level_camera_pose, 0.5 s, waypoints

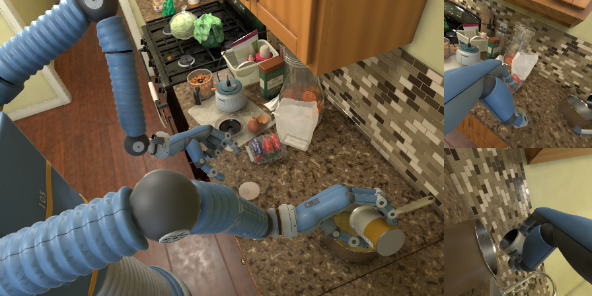R 301 825 387, 82 47 -34, 58 -64 51, 72, tips 27 24 198, 37 121 200, 7 122 199, -22 120 193. L -96 846 669, 69 62 -37, -47 0 -88, 66, tips 26 -12 198, 27 -138 200, 11 -70 120, -18 -64 106. Camera 1914, -10 75 65, 99 13 0
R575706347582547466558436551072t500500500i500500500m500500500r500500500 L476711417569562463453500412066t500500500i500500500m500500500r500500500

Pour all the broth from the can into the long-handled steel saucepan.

R575706347582547466558436551057t503541492i500474495m500491498r500496499 Lr500499500
